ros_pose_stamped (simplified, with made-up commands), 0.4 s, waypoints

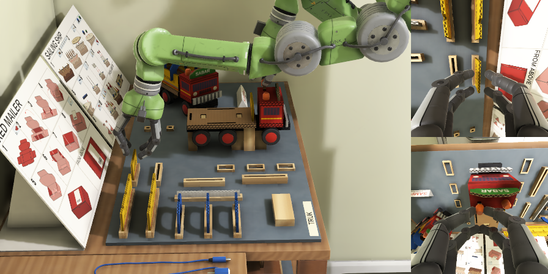R 412 -53 185, 34 0 -94, 0 100 0, 11, tips 19 -12 147, 18 14 147, -18 6 144, -18 -6 144. L 709 128 88, 24 0 -97, 97 -1 24, 18, tips 18 17 147, 18 -17 147, -18 -17 147, -18 17 147. Base. Camera 513 1531 833, 2 -89 -46, -100 -1 -3
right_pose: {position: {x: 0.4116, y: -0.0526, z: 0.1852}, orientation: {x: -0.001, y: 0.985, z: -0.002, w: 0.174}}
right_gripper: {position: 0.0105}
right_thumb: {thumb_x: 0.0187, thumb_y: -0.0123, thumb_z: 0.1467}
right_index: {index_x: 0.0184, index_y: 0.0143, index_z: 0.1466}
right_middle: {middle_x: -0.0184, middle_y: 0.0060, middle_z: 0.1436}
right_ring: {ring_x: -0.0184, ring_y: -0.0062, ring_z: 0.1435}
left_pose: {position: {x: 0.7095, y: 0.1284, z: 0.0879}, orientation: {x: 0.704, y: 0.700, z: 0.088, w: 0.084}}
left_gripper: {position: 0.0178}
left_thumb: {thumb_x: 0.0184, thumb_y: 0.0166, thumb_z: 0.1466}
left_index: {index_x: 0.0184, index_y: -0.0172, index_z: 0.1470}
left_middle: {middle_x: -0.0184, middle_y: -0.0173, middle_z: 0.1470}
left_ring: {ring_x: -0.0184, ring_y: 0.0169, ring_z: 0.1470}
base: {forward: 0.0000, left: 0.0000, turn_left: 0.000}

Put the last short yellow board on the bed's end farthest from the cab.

right_pose: {position: {x: 0.4112, y: -0.0531, z: 0.1812}, orientation: {x: -0.001, y: 0.985, z: -0.002, w: 0.174}}
right_gripper: {position: 0.0000}
right_thumb: {thumb_x: 0.0187, thumb_y: -0.0015, thumb_z: 0.1426}
right_index: {index_x: 0.0184, index_y: -0.0027, index_z: 0.1396}
right_middle: {middle_x: -0.0184, middle_y: -0.0007, middle_z: 0.1405}
right_ring: {ring_x: -0.0184, ring_y: 0.0005, ring_z: 0.1405}
left_pose: {position: {x: 0.7094, y: 0.1284, z: 0.0879}, orientation: {x: 0.704, y: 0.700, z: 0.088, w: 0.084}}
left_gripper: {position: 0.0179}
left_thumb: {thumb_x: 0.0184, thumb_y: 0.0158, thumb_z: 0.1466}
left_index: {index_x: 0.0184, index_y: -0.0175, index_z: 0.1470}
left_middle: {middle_x: -0.0184, middle_y: -0.0176, middle_z: 0.1470}
left_ring: {ring_x: -0.0184, ring_y: 0.0168, ring_z: 0.1470}
base: {forward: -0.0001, left: 0.0000, turn_left: 0.000}
